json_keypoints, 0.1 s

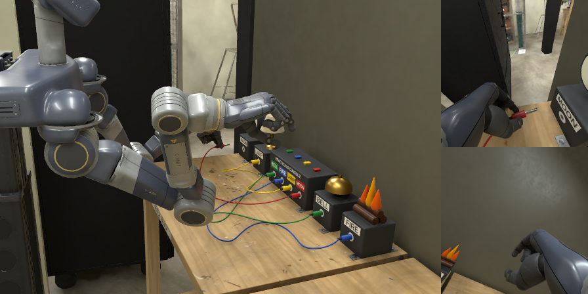R 499 -316 389, 72 0 -69, 69 0 72, 14, tips 15 26 124, 15 68 125, 7 43 74, -10 40 66, -22 39 59. L 554 554 68, 46 16 -87, 33 -94 0, 2, tips 15 -35 124, 16 -59 126, 7 -45 63, -10 -43 56, -22 -42 51. Base. Camera 186 -1174 676, 20 92 -33, 98 -21 2
{"right": {"points": [411.9, -316.1, 472.3, 486.8, -316.2, 377.0, 510.6, -316.1, 401.9], "thumb": [15.2, 26.1, 124.3], "index": [15.2, 67.8, 125.1], "middle": [6.6, 43.2, 73.6], "ring": [-9.8, 40.4, 65.9], "little": [-21.6, 38.7, 59.3]}, "left": {"points": [498.6, 534.7, 172.2, 557.3, 544.2, 67.5, 550.0, 564.8, 67.5], "thumb": [15.4, -35.0, 124.3], "index": [15.9, -58.7, 126.2], "middle": [6.8, -45.0, 63.0], "ring": [-9.9, -43.5, 55.9], "little": [-21.6, -42.1, 51.0]}, "base": [0.0, 0.0, 0.000]}

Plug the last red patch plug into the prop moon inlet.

{"right": {"points": [411.9, -316.4, 472.2, 486.8, -316.4, 376.9, 510.6, -316.4, 401.8], "thumb": [15.2, 26.2, 124.3], "index": [15.4, 68.3, 125.0], "middle": [6.5, 42.9, 73.0], "ring": [-9.9, 40.1, 65.2], "little": [-21.1, 39.5, 58.8]}, "left": {"points": [514.3, 540.1, 159.8, 573.9, 546.0, 55.4, 568.9, 565.3, 55.5], "thumb": [17.4, -51.6, 118.3], "index": [18.6, -41.9, 120.1], "middle": [6.8, -44.9, 63.5], "ring": [-10.1, -42.7, 56.5], "little": [-21.2, -42.2, 51.1]}, "base": [0.1, 0.0, 0.000]}
